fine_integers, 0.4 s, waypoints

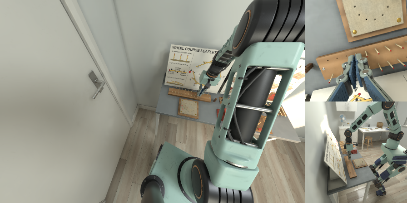R 535 82 61, 0 0 -100, -27 96 0, 1. Camera -18 168 647, 48 26 -84, 47 -88 0
53540,8173,6087,-4273,31106,-63,143

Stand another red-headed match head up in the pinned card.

52248,8431,11401,-7707,30463,-183,0
